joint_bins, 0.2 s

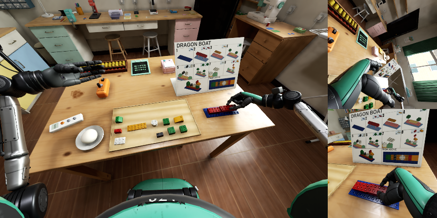R joints 17 56 -6 75 106 -61 -15, 510 -384 45, -8 67 -74, 99 10 -2, 6, tips 15 33 124, 16 63 125, 7 44 66, -10 42 59, -21 41 53. L joints 17 27 21 107 97 -76 60, 498 239 299, 0 -99 13, -93 5 37, 96, tips 15 12 123, 21 -106 124, 4 -106 125, -13 -107 122, -28 -104 102. Torso joints 229. Base. Head -2 44. Camera 142 -3 512, 61 -2 -79, -3 -100 0

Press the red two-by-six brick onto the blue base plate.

127 128 128 128 128 129 128 0 128 128 128 128 128 128 128 128 128 128 128 128 128 128 128 128 128 128 128 128 128 128 255 128 128 128 128 128 128 128 128 128 128 128 128 128 128 128 128 128 128 128 128 128
